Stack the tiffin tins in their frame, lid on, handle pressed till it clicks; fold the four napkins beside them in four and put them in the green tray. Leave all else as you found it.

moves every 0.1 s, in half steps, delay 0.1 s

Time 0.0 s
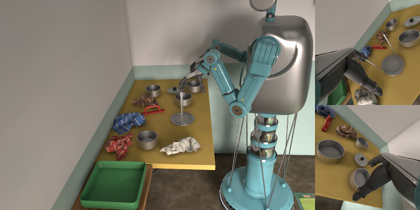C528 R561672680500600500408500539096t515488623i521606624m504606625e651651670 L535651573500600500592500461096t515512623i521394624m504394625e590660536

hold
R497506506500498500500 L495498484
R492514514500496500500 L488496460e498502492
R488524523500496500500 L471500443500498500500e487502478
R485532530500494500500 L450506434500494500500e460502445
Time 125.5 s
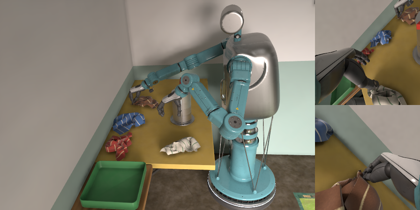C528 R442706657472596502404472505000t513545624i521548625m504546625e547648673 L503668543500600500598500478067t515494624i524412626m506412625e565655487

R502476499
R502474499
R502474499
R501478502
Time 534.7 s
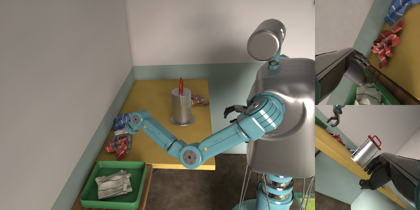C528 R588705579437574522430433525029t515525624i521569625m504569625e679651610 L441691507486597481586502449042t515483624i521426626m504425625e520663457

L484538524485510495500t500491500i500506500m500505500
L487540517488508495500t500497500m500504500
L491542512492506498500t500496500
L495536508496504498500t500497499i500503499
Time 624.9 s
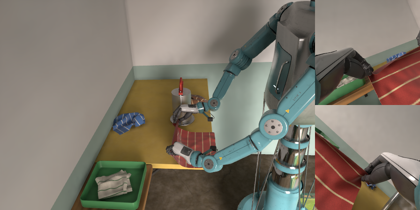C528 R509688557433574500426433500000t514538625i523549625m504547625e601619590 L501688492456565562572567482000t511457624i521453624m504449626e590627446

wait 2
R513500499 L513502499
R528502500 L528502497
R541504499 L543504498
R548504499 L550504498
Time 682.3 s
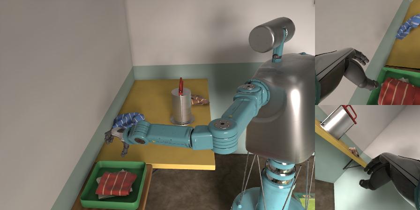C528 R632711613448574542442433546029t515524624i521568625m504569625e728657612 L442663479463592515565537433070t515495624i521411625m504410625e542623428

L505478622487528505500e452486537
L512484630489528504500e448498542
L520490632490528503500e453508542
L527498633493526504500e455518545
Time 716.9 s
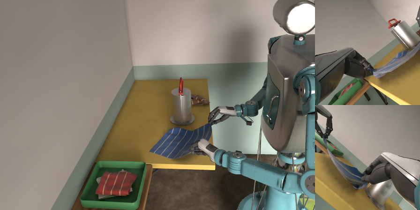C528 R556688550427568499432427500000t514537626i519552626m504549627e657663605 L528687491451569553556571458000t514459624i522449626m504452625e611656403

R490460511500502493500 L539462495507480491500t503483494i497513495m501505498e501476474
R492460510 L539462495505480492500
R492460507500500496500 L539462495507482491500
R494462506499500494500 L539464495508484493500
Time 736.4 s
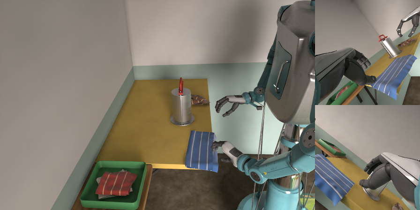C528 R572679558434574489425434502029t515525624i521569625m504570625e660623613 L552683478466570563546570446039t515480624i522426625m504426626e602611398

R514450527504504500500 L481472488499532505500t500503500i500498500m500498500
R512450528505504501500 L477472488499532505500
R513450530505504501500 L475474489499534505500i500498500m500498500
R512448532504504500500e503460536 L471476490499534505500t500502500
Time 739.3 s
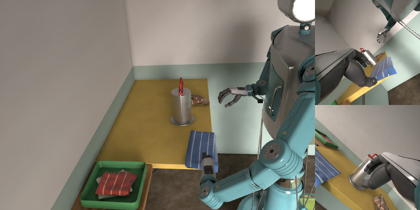C528 R578677576434575502425434502029t515525624i521569625m504570625e666628630 L537698472503570572498572430049t515485624i522421625m504420626e581634408

R500514500e502520503 Le507526484
R500504500
hold
hold
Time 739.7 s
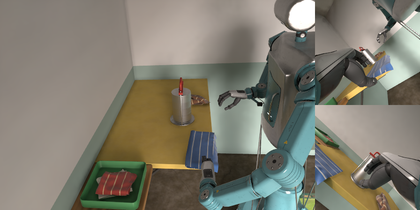C528 R578681576434575502425434502029t515525624i521569625m504570625e666632630 L537701472503570572498572431049t515485624i522421625m504420626e582639405

hold
L493510509503500501500m500501500
L486520520507502500500t501499500
L481526530509504499500i500501500
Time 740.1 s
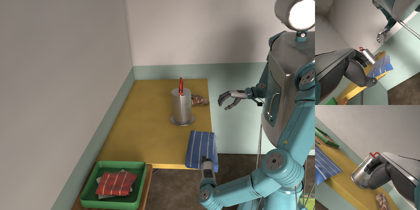C528 R578681576434575502425433502029t515525624i521569625m504570625e666632630 L537702473502569572498572431049t515485624i522421625m504421626e582640407

L480528537507504500500t500498500i500503500m500503500
L484526544505504501500t500496500m500502499
L491524547503502501500t500498500m500503500
L497520541t500497500i499502500
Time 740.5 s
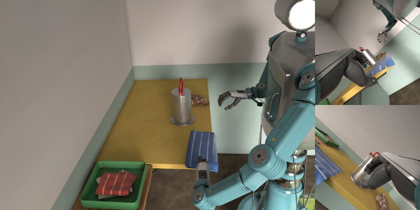C528 R578681576434575503425434502029t515525624i521569625m504570625e666632630 L533707481505564576496576436045t515484624i522423625m504423625e576647423

L499514533500500500500t500493499i499505499m500503499
L500508528t500500501i500501500m500501500
L503506528t500496500i500503500m500502500
L503502524t500500501i500501501
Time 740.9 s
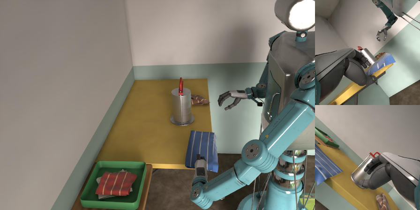C528 R578681576434575502425433502029t515525624i521569625m504570625e666632630 L533710489505564577495577436037t515479624i521427625m504426625e575649431

L500496516t500495500i500504500m500505500
L501492509t500495500i500505500m500505500
L502492503t500495500i500508500m500507500
Lt500495500i500505500
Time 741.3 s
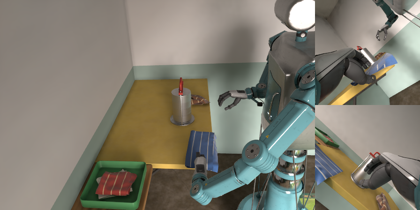C528 R578681576434575502425433502029t515525624i521569625m504570625e666632630 L533709493505564577495577436032t515476625i521429625m504429625e575649430

L501498497t500493500i500506500m500507500
L500500496t500495500i500506500
L499502494t500495500m500505500
L500502496t500495500i500506500m500505500
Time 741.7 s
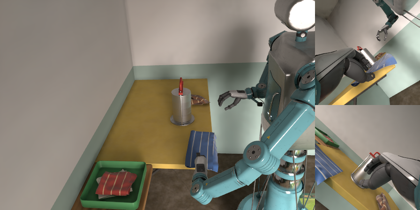C528 R578681576434575502425433502029t515525624i521569625m504570625e666632630 L533709492505564577495577436018t515470625i521437626m504437625e575649429

L501502497t500495500i500506500m500505500
Lt500495500i500506500m500505500
Lt500495500i500506500m500505500
Lt500494500i500506500m500505500
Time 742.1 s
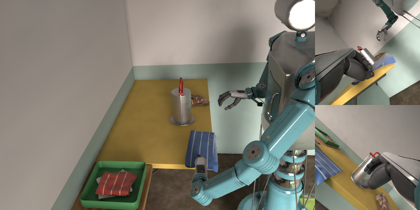C528 R578681576434575502425433502029t515525624i521569625m504570625e666632630 L533709491505564577495577436006t515464625i521444626m504442625e575649429

Lt500500499i500506499m500505500
Li500508498m500506500
Li500504499m500506499
Lm500507499
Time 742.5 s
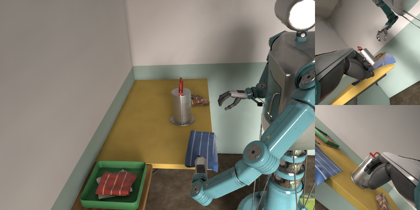C528 R578681576434575502425433502029t515525624i521569625m504570625e666632630 L533709491505564577495577436003t515465625i521447626m504447626e575649429

Lt500490498i499506498m500502498
Lt501484496i499509496m500504497
Lt502480494i499512495m500505496
Lt501487496i499510496m500504498
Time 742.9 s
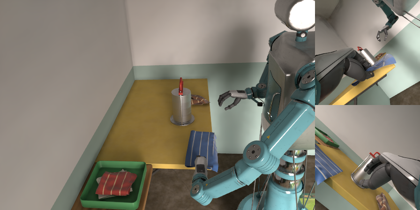C528 R578681576434575502425433502029t515525624i521569625m504570625e666632630 L533709491505564577495577437001t515464625i521448626m504448626e575649429

Lt500492498i499507498m500503499
hold
hold
hold
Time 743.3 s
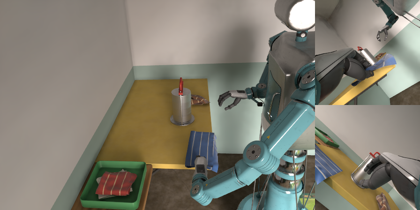C528 R578681576434575502425433502029t515525624i521569625m504570625e666633630 L533709491505564577495577437000t515463625i522448626m504449626e575649429

L502502503i499508497
L503500505
hold
L502500503t501491497
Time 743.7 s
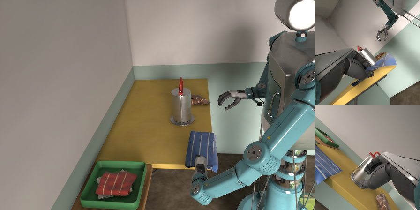C528 R578681576434575502425433502029t515525624i521569625m504570625e666633630 L533708491505564577496577436000t515463625i522449626m504449626e575649428

L500496504498500501500
L501490506496500500500
L502482508496500500500
L503478510496500500500
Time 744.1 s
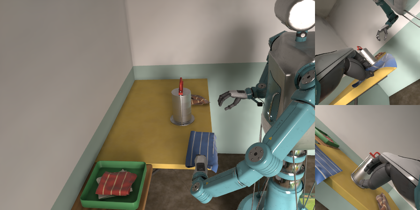C528 R578681576434575502425433502029t515525624i521569625m504570625e666633630 L533707492505566575495575434000t515463625i522450625m504449626e576648425

L502480508497500502500
L503486505497500502500
Lt501489497i498507498m501503499
L500498500t501488496m501503498
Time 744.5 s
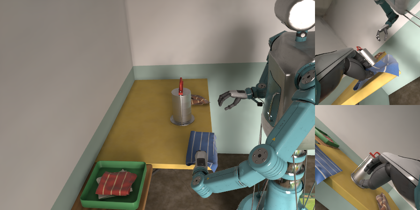C528 R578681576434575502425433502029t515525624i521569625m504570625e666632630 L534704493504568573495573432000t515463625i522450625m504450625e576645419

Lt501488496i498508497
Lt501487496i499509497m500503498
Lt502485495i499509496
Lt502484495i499510496m500504498
Li499511495
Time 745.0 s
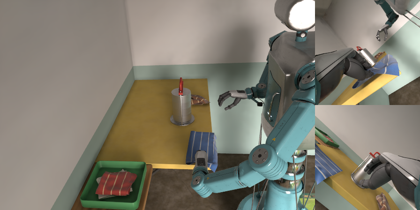C528 R578681576434575502425433502029t515525624i521569625m504570625e666632630 L534703493504568573495573432000t515463625i521450626m504450625e576645419

Lt502483494i499512495m500505498
Li499513495
hold
hold
Lt503482494
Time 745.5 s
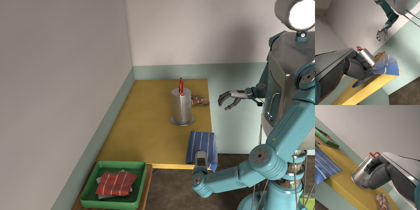C528 R578681576434575502425433502029t515525624i521569625m504570625e666632630 L534704493504568573495573432000t514462625i520450625m504451625e576645419

hold
Le509510504
Le517518506
Li500513495e520522507
Le521524508
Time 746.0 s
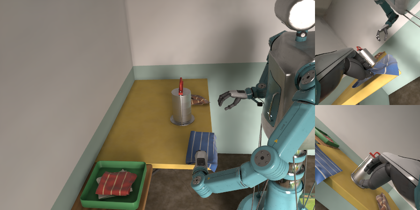C528 R578681576434575502425433502029t515525624i521569625m504570625e666632630 L534704493504568573495573432000t514462625i520450625m504451625e578647419

Le521524511
Lm501505498e520522514
L500500500e519522517
Le518522519
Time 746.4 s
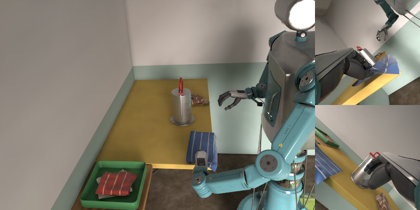C528 R578681576434575502425433502029t515525624i521569625m504570625e666632630 L534703493504568573495573432000t515462625i523451625m504452625e583652422

Lt502481493e518522519
L501492506497500499500
L503480512492500502500
L505468520488500503500e515496475
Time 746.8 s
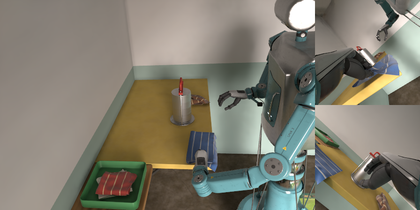C528 R578681576434575502425434502029t515525624i521569625m504570625e666633630 L534702494504569572495572431000t515462625i523451625m504452625e586655424

L507460528483500503500e512494472
L508456537481500504500
L508458542480500505500
L508460542477500504500
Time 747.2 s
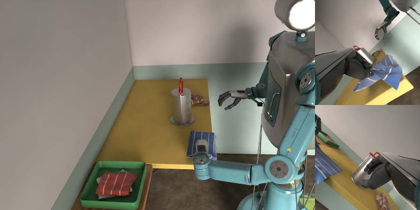C528 R578681576434575502425433502029t515525624i521569625m504570625e666632630 L536694500502578563493562422000t515462625i523451625m504452625e588654419

L509464543477500504500
L511470547477500504500
L512474551475500505500e471484510
L513476553478500506500
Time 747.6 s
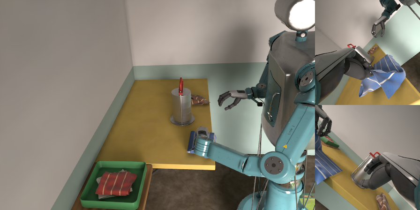C528 R578681576434575502425433502029t515525624i521569625m504570625e666632630 L538688509499588547491547412000t515462625i523451625m504452625e583649416

L514480555478500506500
L511486554477500504500
L510492557479500503500
L512500556480500505500
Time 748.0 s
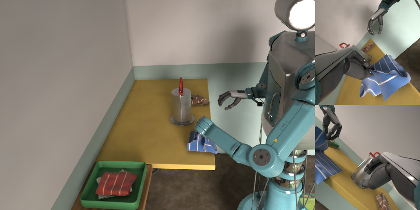C528 R578681576434575503425433502029t515525624i521569625m504570625e667632630 L540684520495595532489531406000t515462625i523451625m504452625e576646421

L514504555480500505500
L513510553480500505500
L510516552480500505500
L511518549480500505500
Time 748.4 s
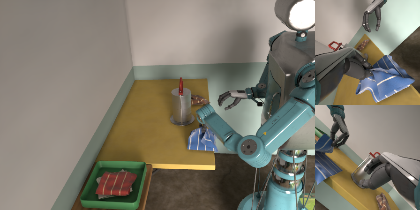C528 R578681576434575503425434502029t515525624i521569625m504570625e667632630 L543686532491598517488516402000t515462625i523451625m504452625e570645433

L512520548477498504500
L510524545477498504500
L507528540478500506500
L507530535478502506500
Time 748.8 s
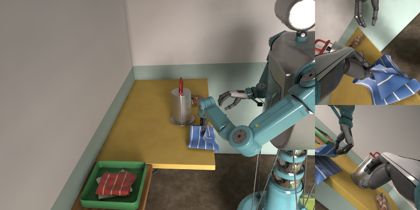C528 R578681576434575503425434502029t515525624i521569625m504570625e667632630 L545691541488599501488499401000t515462625i523451625m504452625e567645447

L509532534477500504500
L507530531480500505500
L506524526482500506500e496484551
L506522522484500505500e491478545
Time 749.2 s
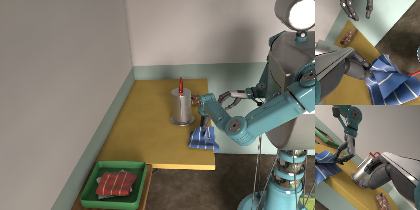C528 R578681576434575503425434502029t515525624i521569625m504570625e667632630 L546698547484598485488483402000t515462625i523451625m504452625e567643461

L504522519486500504500e495480542
L504524519487500501500e502484543
L504522519488500503500e505486544
L504518514489500504500e505488536
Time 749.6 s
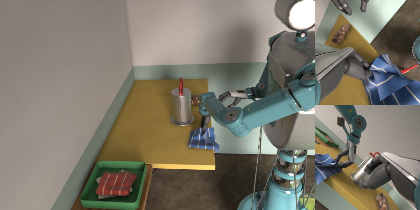C528 R578681576434575503425433502029t515525624i521569625m504570625e666632630 L547703551482595475489472405000t515461625i523451625m504452625e566639471

L501512509490500503500
L500508504
hold
hold
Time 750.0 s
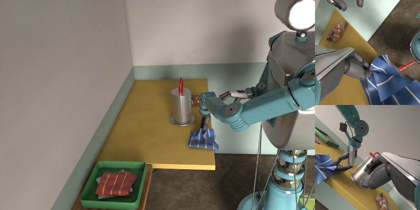C528 R578681576434575502425434502029t515525624i521569625m504570625e666632630 L547705553480593469489467406000t515461625i523451625m504452625e567637477

hold
hold
L499500503499502491500t502483494i497511495
L498500504501504483500t501487496i497507497m500502498
L497500506508506479500t500498499i499496500m500493500
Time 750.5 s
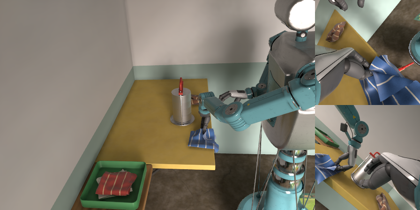C528 R578681576434575502425433502029t515525624i521569625m504570625e666632630 L547705553484594469487467406000t515461625i523451625m504452625e568637478

L496500509515506477500t500499500i498497500m500495500e495490503
L498498513520502483500t501505500i499491499m500490500e489492490
L499496514524496490500t501503500i499495499m500496500e488500477
L502498511523496496500t501508500i499490499m500493500e490506471
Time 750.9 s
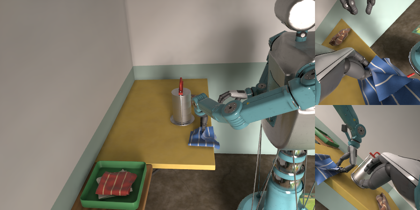C528 R578681576434575502425433502029t515525624i521569625m504570625e666633630 L547705556496598481481481404003t515462624i521445625m504444625e567635478

L502498508518496499500t500511500i500489500m500490500e493504476
Lt500515500i500486501m500485500
Lt500516500i501485501m500485500
L500500500502500499500t500512500m500489500
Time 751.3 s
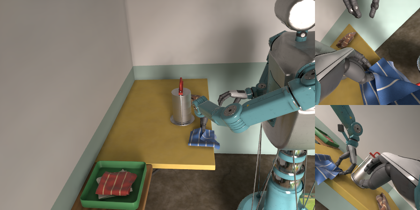C528 R578681576434575502425434502029t515525624i521569625m504570625e666632630 L548705557498600491483491402028t515474624i521431625m504431625e565636474

Li500494500
L500500500m500497500
hold
hold
L502504499499500494500
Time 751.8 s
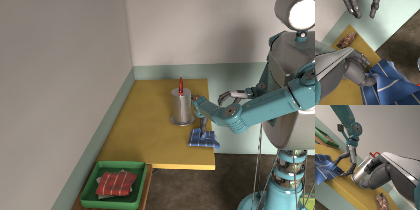C528 R578681576434575502425433502029t515525624i521569625m504570625e666632630 L548704558498600492483492402046t515484624i521423625m504423625e565636473

L503506498499502487500
L508504498501504483500e501494513
L510502497501504483500e499492510
L512500497503502485500
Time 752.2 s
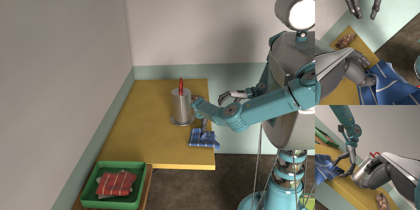C528 R578681576434575502425433502029t515525624i521569625m504570625e666632630 L549705557506599492481493402046t515484624i521423625m504423625e566636475

L515500498504502486500
L517500497503502489500
L517498497502502492500
L518498499500502493500
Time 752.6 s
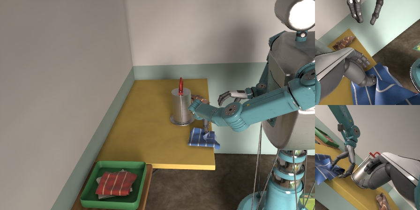C528 R578681576434575502425433502029t515525624i521569625m504570625e666632630 L552705557516598494479497402046t515484624i521423625m504423625e566637476

L518498499500502493500
L518498499501502495500e495496496
L515500498501502495500e493494492
L512500497501502495500e497498495
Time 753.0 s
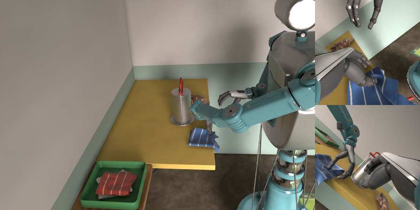C528 R578681576434575502425434502029t515525624i521569625m504570625e666632630 L556705556521598494477499403046t515484624i521423625m504423625e566637475

L509500499
L504498500
hold
hold
